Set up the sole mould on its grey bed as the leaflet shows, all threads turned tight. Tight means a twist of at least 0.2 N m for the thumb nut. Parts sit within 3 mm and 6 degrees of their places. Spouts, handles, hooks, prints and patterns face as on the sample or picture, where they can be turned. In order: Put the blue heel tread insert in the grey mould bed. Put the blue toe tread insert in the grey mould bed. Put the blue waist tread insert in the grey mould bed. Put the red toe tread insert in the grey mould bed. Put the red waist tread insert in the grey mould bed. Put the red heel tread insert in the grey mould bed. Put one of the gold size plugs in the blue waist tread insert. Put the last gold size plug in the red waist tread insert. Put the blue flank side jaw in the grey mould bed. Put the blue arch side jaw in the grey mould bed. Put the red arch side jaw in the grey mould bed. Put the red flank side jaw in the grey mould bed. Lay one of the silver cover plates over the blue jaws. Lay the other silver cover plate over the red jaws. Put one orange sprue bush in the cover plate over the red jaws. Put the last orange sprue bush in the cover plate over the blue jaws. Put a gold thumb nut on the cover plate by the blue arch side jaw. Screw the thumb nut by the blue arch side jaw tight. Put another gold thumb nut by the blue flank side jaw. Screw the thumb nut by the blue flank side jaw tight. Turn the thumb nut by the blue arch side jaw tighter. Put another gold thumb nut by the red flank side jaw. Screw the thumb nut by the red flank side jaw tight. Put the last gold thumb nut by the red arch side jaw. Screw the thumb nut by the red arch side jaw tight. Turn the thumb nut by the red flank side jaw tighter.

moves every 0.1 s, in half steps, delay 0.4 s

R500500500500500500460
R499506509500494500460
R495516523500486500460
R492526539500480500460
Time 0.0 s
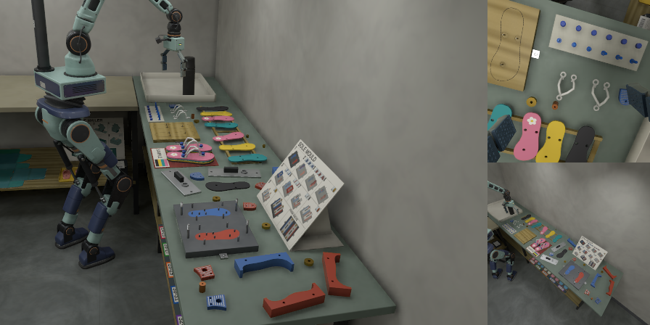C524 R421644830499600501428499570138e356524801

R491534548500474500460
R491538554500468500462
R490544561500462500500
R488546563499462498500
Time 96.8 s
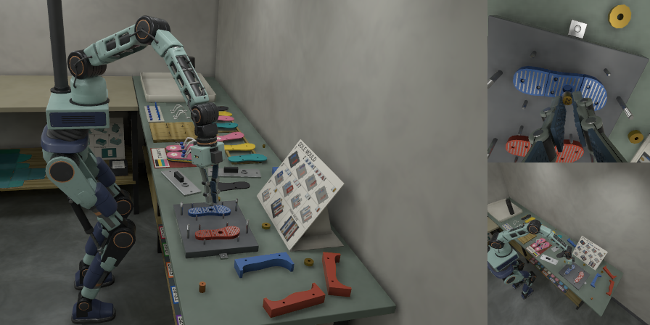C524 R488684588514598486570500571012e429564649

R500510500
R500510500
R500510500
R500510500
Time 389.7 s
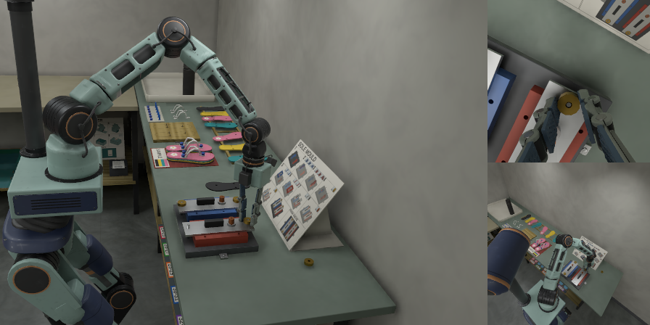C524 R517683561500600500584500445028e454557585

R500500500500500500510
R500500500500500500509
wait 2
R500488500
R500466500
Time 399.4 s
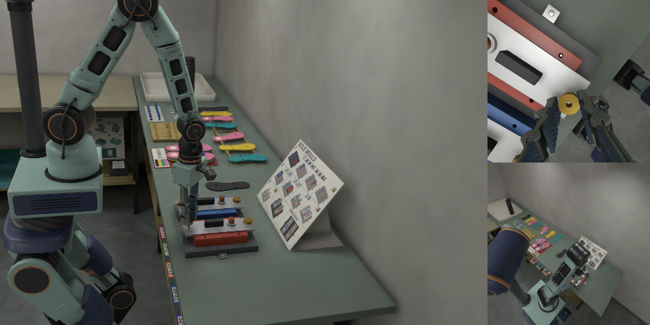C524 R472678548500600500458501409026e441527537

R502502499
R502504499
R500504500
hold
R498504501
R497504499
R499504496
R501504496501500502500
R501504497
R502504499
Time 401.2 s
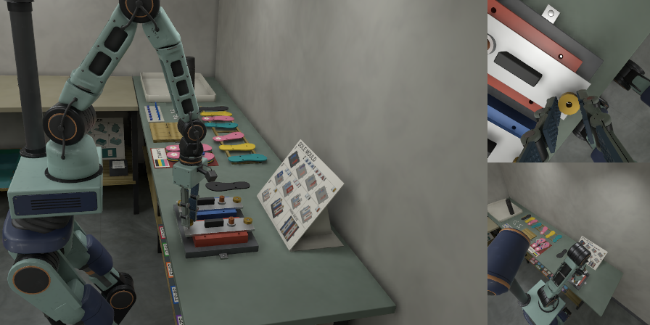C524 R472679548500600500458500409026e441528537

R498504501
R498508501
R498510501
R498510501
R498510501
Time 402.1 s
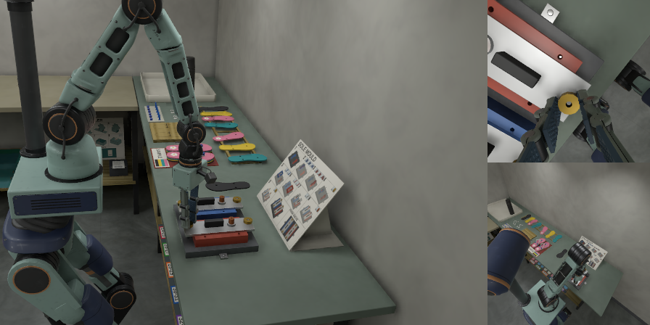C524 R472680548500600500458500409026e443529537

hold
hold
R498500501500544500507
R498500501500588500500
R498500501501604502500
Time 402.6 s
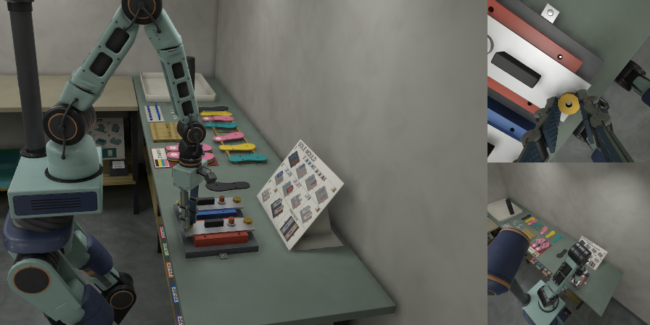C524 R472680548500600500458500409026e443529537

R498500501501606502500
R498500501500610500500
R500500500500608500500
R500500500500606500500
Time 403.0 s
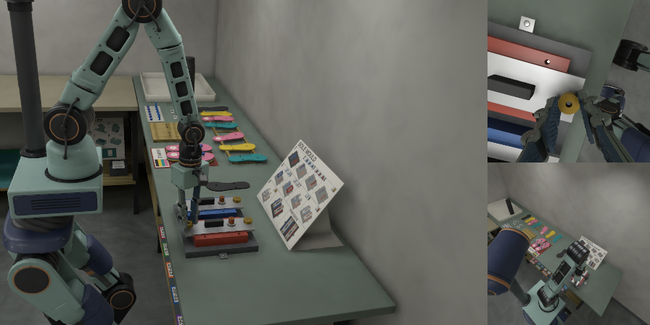C524 R472681548500600500425500434026e442528540

R500500500500608500500
R500500500500606500500e496502535
R500500500500604500500
R502500499500606500500
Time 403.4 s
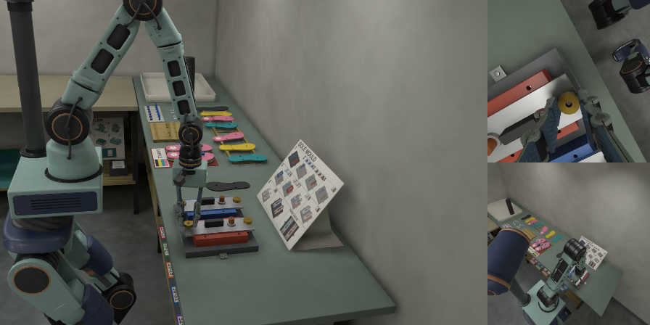C524 R472681548500600500400500510026e442528545

R502500499500606500500
R502498499500606500500
R502498499499600498500
R502498499499576498500
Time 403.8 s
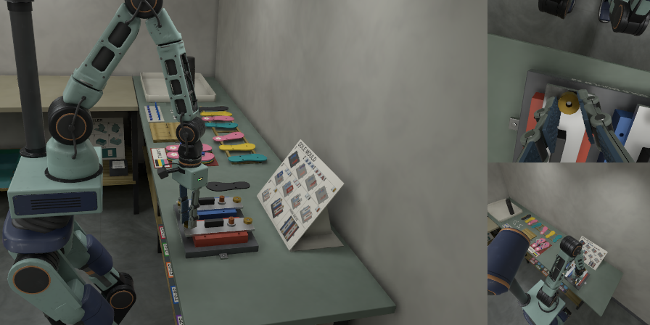C524 R472681548500600500438500579026e441529552

R501498497500550500500
R501498497500538500500
R501498497499534498500e496504518
R501498497499534498500
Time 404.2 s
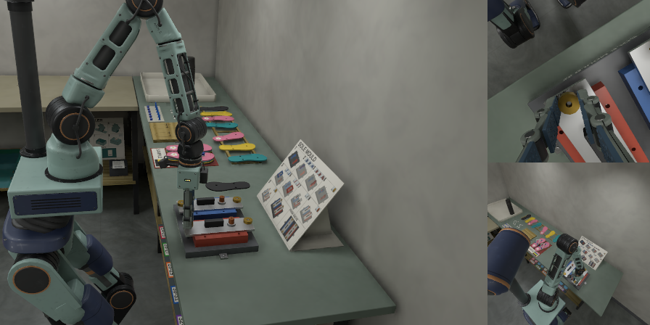C524 R472681549500600500510500600026e440530559

R501498497498538501500
R501498497500564500500
R501498497499592498500
R501498496497604499500
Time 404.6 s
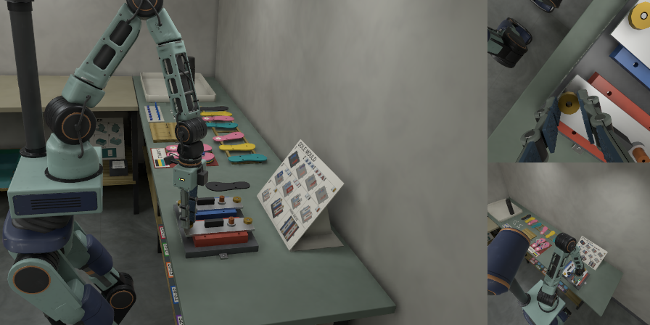C524 R472681549500600501539499592026e439531563

R501498496497606499500
R501498496499608498500
R501498496499606498500
R501498496498608501500e489522546
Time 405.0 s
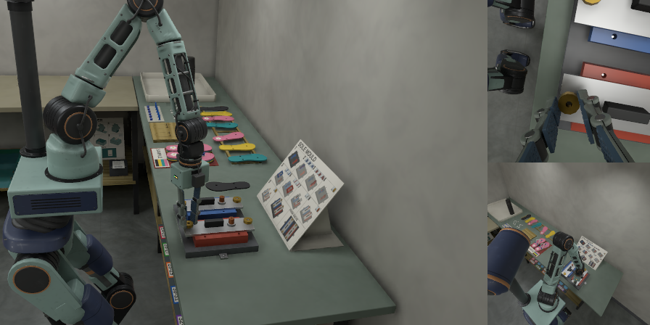C524 R472681549500600501581500559026e438532568

R501498496498594501510
R499498496497520499509
R499500496497440499500
R497502499498402501500e506486470
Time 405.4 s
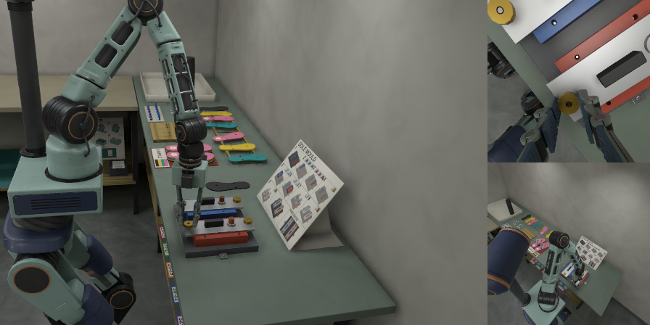C524 R472681549500600501598500482026e437535575

R500500500501396502500
R500500500501394502500
R500500500500396500500
R500500500500396500500
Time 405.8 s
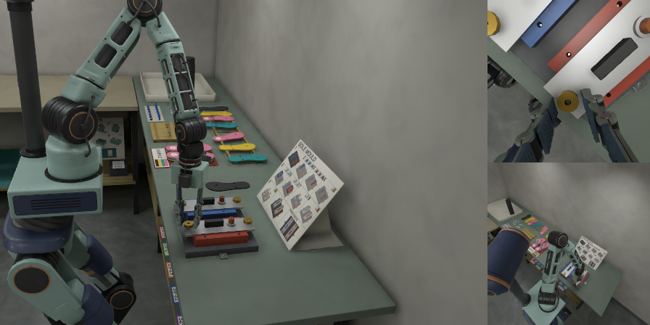C524 R472681548500600500599500485036e436536578

R500500500500396500500
R500500500500396500500e505492471
R498500501498396501500
R498500501498396501500
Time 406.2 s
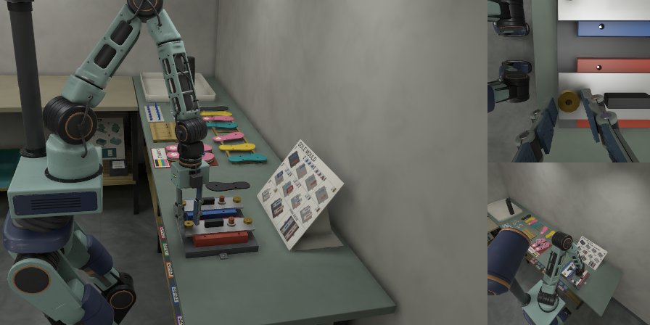C524 R472681548500600501581499559036e438533569

R500500500501396502500
R502500499501398502500
R500500500500396500500
R500500500500398500500
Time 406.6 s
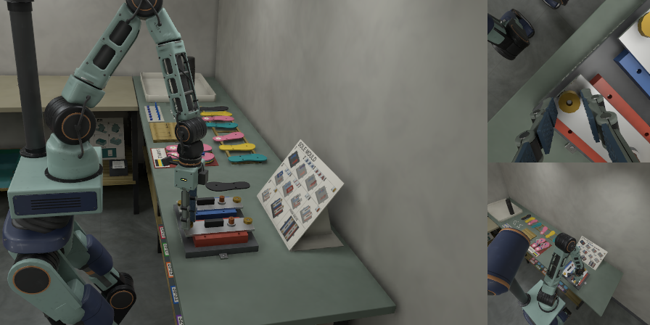C524 R472681548500600500514500599036e439531562

R500500500500398500500
R501500502500398500500
R500500500500398500500
R500500500500396500500
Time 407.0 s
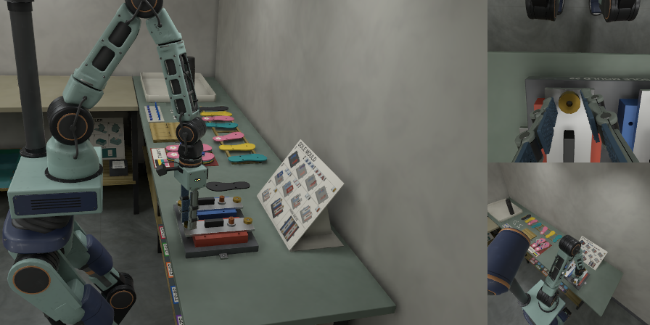C524 R472681548500600500440500580036e440529554

R500500500500396500500
R498500501500398500500e503500478
R498502501500398500500
R500502500500396500500
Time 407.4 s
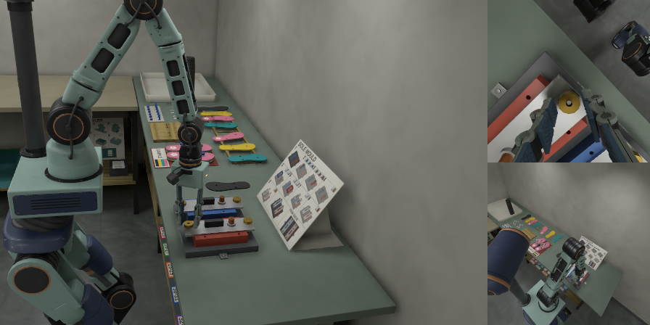C524 R472681548500600500401500514036e441528548

R500500500500398500500
R500500500500398500500
R500500500500412500488
R500500500500484500500
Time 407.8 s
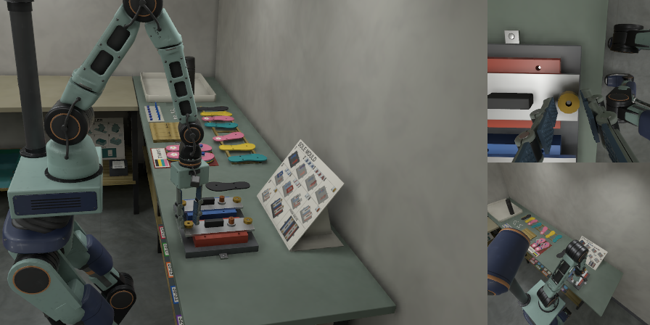C524 R472681548500600500420500440036e442528542

R500500500500562500500
R500500500500600500500
R500500500500606500500e495498534
R500500500500604500500
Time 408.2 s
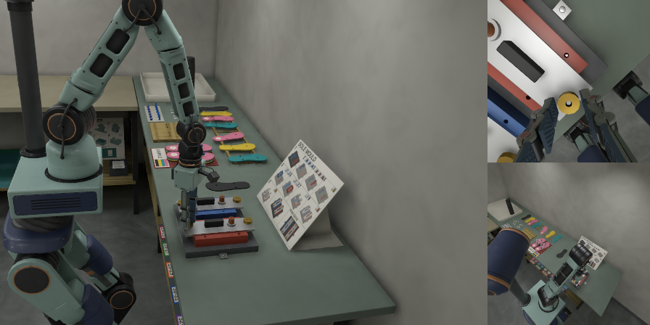C524 R472681548500600500474500404029e443529536

R500500500500604500496
R500500500500604500500
R500500500500604500500
R500500500500604500500
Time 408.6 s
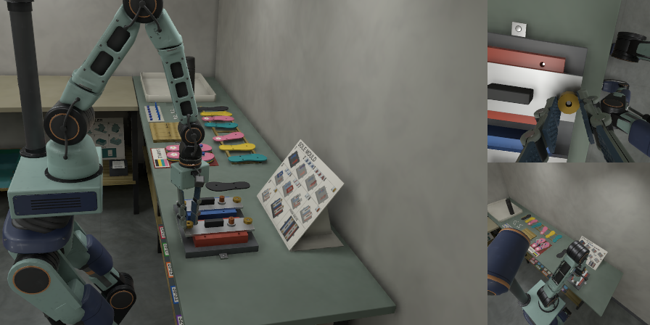C524 R472681548500600500417500444026e443529541

R500500500500604500500e495502534
R499500498500602500500
R499500498500602500500
R499500498500602500500
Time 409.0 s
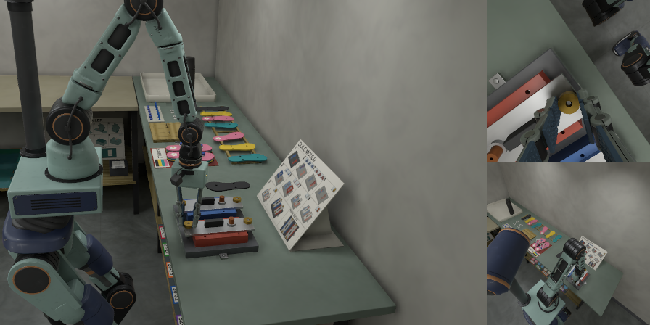C524 R472681548500600500402500520026e442529546

R499500498500602500500
R499500498500604500500
R501498497500602500500e492508539
R501498497500602500500
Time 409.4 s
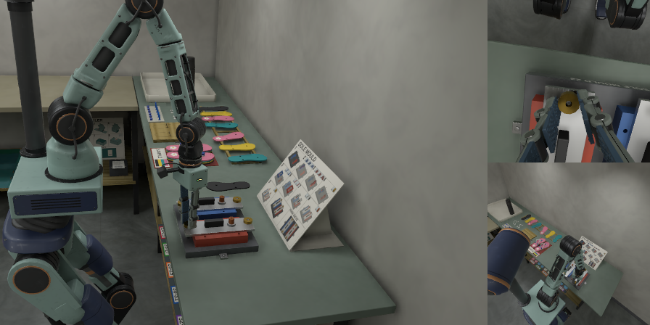C524 R472681548500600501445499583026e441529553

R499498498499604498500
R499498498499604498500
R501498497500604500500
R501498497500602500500
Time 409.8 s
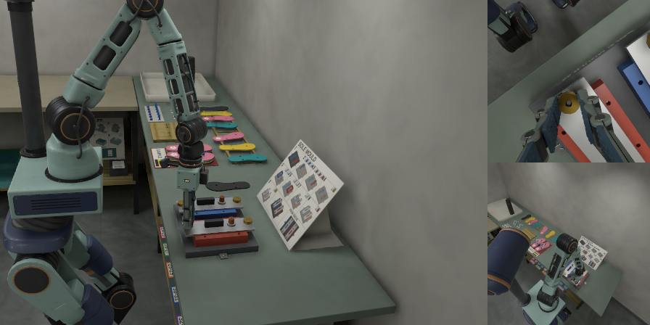C524 R472681548500600501519499598026e440530560

R501498497498604501500
R499498498498602501500e489518548
R499498498499604498500
R499498498499604498500
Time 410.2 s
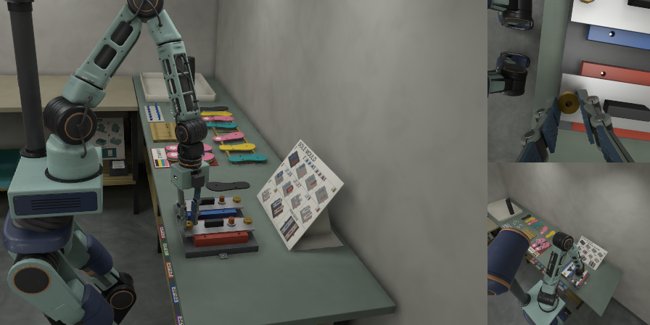C524 R472681549500600501583500555026e439533568

R499498498498596501500
R501498497498558501500
hold
hold
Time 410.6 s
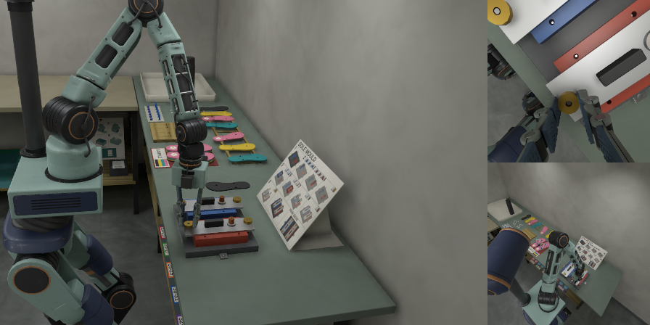C524 R472681549500600501598500480026e437536577

hold
R499498498500458500510
R499498498500416500509e503484473
R499498498500400500500
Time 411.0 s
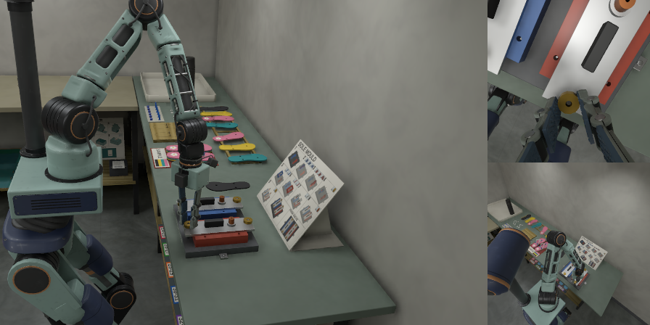C524 R472681549500600501585501447026e436539582

R498500501500400500500
R500502500500398500500
R500500500500398500500
R500500500500400500500
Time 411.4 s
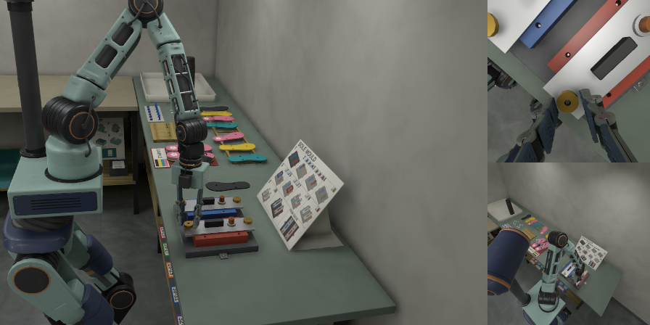C524 R472681548500600501599500483036e437537579

R500500500498402501500e505490473
R500500500500400500500
R500500500500402500500
R499500498500400500500
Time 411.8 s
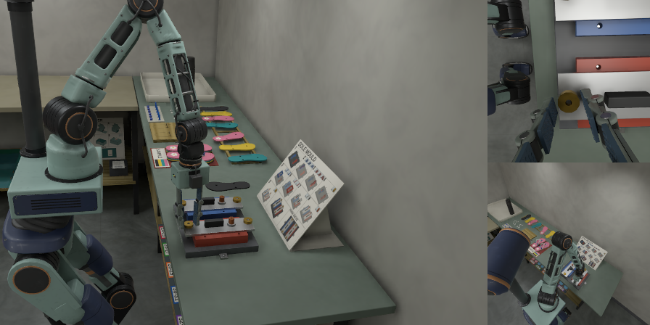C524 R472681548500600501583500556035e438533570

R498500501500402500500e503496473
R501500502500400500500
R501500502499400503500
R500500500498400501500
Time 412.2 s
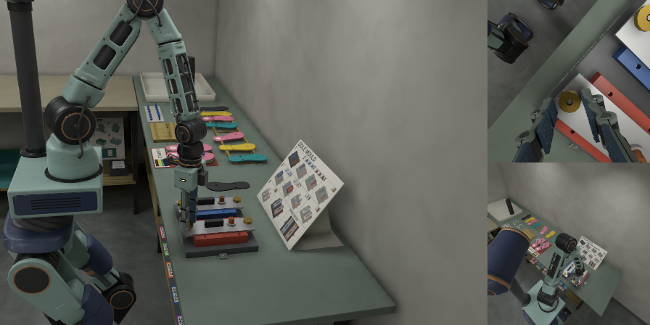C524 R472681548500600500522500598035e440531562

R500500500500402500500
R500500500500402500500
R500500500500400500500
R500500500500400500500
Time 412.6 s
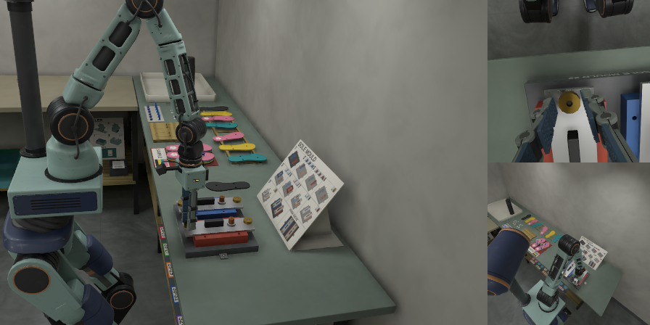C524 R472681548500600500448500586035e440530556

R500500500500416500488
R500500500500488500500
R500500500501562502500
R500500500500598500500
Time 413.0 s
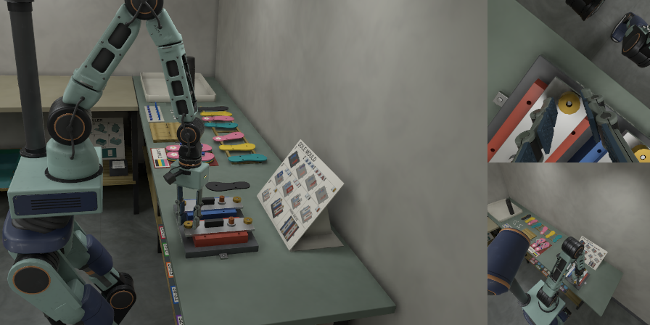C524 R472681548500600500404500527035e441529549

R500500500500604500500
R500500500500606500493e494504536
R502500499500604500504
R502500499500604500500
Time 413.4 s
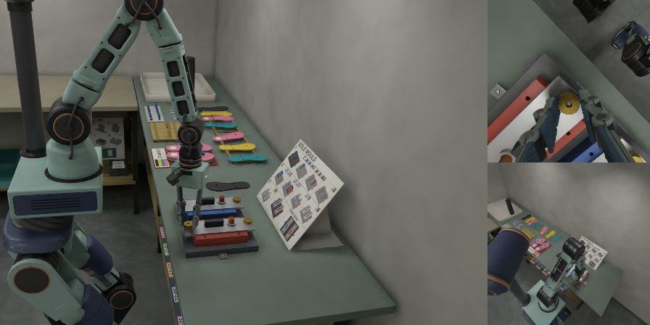C524 R472681548500600500406499533028e442529548

R502500499499604498500
R502500499499602498500
R501500497500604500500
R501500497500604500500e494510542
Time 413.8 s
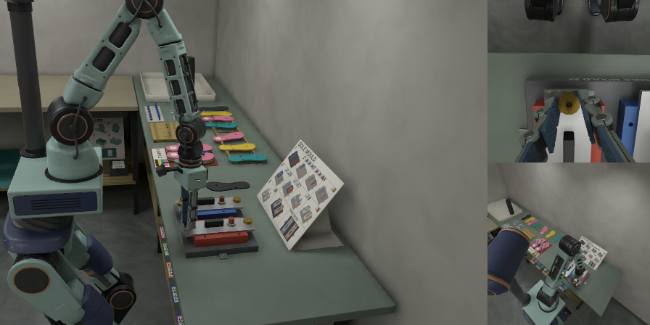C524 R472681548500600501458499591028e441530555

R501500497499602498500
R501500497499604498500
R501500497499604498500
R501500496500606500500
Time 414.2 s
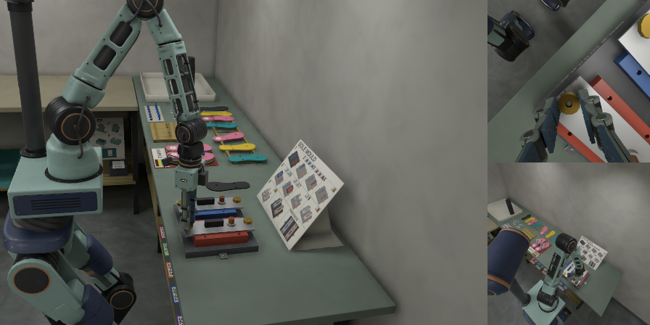C524 R472681549499600501534499594028e440531562

R501500496498606501500
R501498496498604501500
R501498496497604499500
R501498496497604499500e491522546
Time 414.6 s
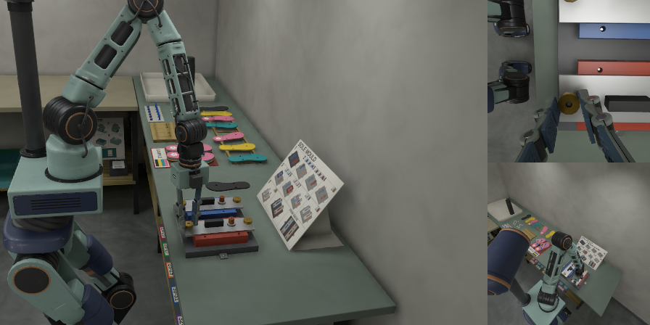C524 R472681549500600501590500543028e438533570

R499498496497604499500
R499498496498604501500
R499498496500602500500
R499498496500602500500
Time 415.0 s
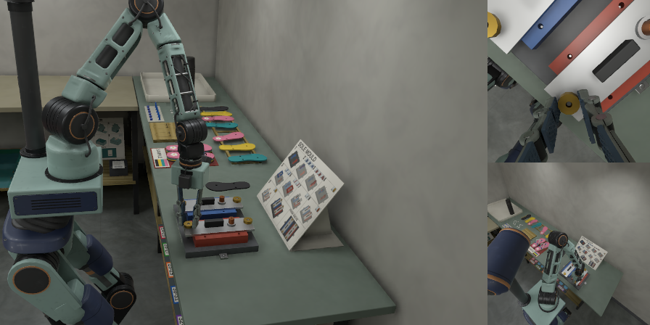C524 R472681549500600501594501466028e437537578

R499498496498604501500e488526538
R499498496498604501500
R497498497498590501510
R497498499498516501507
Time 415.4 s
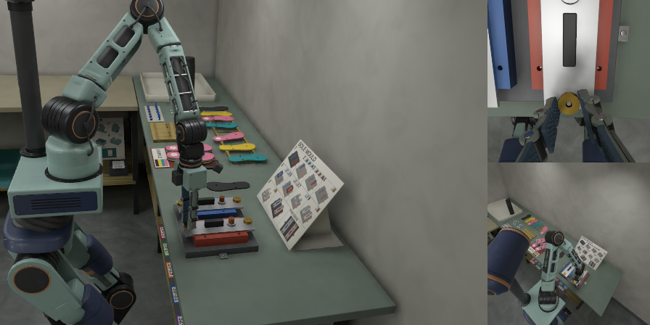C524 R472682549500600501543501410028e436542586

R499500498498438501500e500488489
R500502500500402500500
R498500501500394500500e506478470
R499500498500396500500
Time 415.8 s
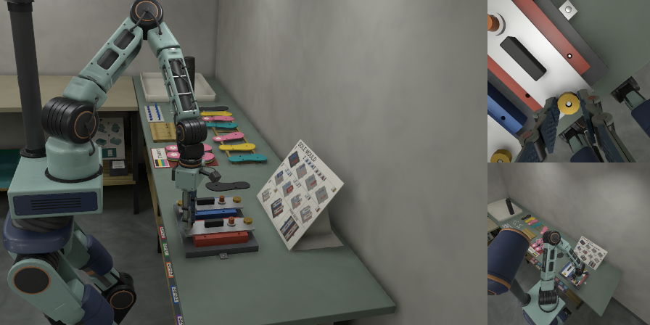C524 R472681548500600501478501402032e434547593

R499500498500396500500
R500500500500396500500
R498500501498396501500e504482469
R501500502498396501500
